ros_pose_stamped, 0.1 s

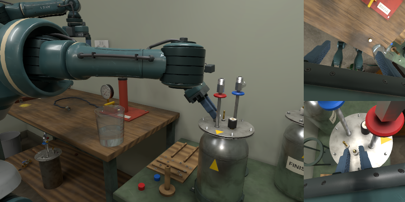R 354 -608 994, -9 -65 -75, -99 11 2, 22. L 484 27 1175, 0 0 -100, 0 -100 0, 110. Base. Camera -317 -609 1231, 91 31 -29, 32 -95 0
right_pose: {position: {x: 0.3536, y: -0.6077, z: 0.9945}, orientation: {x: 0.628, y: -0.695, z: 0.227, w: 0.268}}
right_gripper: {position: 0.0222}
left_pose: {position: {x: 0.4838, y: 0.0269, z: 1.1749}, orientation: {x: -1.000, y: 0.000, z: 0.000, w: 0.000}}
left_gripper: {position: 0.1100}
base: {forward: 0.0000, left: 0.0000, turn_left: 0.000}

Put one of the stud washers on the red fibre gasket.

right_pose: {position: {x: 0.3537, y: -0.6041, z: 1.0065}, orientation: {x: 0.627, y: -0.695, z: 0.227, w: 0.268}}
left_pose: {position: {x: 0.4838, y: 0.0268, z: 1.1750}, orientation: {x: -1.000, y: 0.000, z: 0.000, w: 0.000}}
base: {forward: -0.0001, left: 0.0000, turn_left: 0.000}
